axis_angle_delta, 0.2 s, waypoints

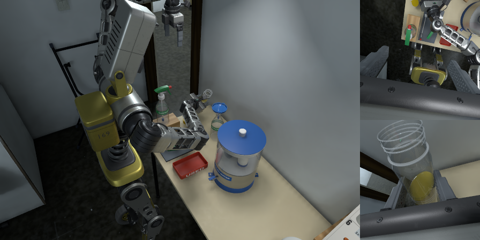R 559 177 185, 81 45 -37, 27 -85 -45, 48. L 367 168 618, 0 0 -100, 0 -100 0, 110. Base. Camera -144 -829 1151, 35 65 -68, 87 -48 -1

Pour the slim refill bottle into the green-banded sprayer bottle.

right position: -1.1 -2.1 2.4; rotation: 0.69 0.35 -0.63 12.7; gripper: 3.8
left position: 0.0 0.0 0.0
base: 0.0 0.0 0.0
